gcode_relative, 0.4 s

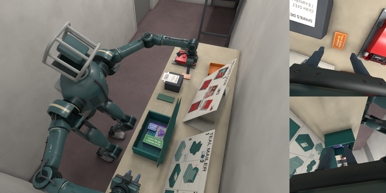R 497 -336 975, 0 66 -75, -100 0 0, 35. L 550 491 895, 1 0 -100, -8 100 0, 76. Base. Camera 666 -469 1833, -28 53 -80, 92 39 -6

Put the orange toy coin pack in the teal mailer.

T2 G91 G1 X0.4 Y2.9 Z-50.8 A0.0 B0.0 C-0.5 S75.7
